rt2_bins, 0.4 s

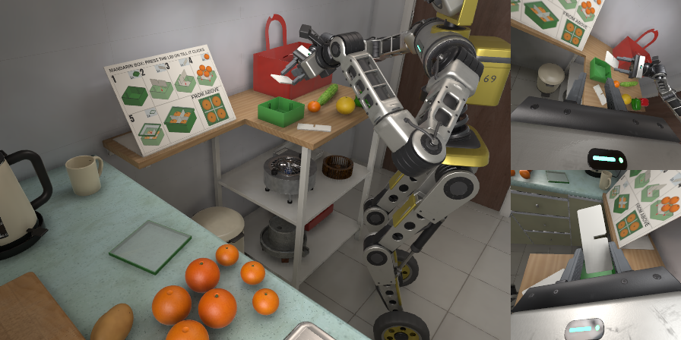R 516 -99 216, 57 66 -48, 82 -42 40, 47. L 439 191 334, 57 -68 -46, -56 -73 40, 35. Base. Camera 309 1245 632, 21 -83 -51, -97 -24 0

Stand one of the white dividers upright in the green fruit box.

0 71 167 155 104 92 223 169 132 54 108 116 203 43 173 128 128 128
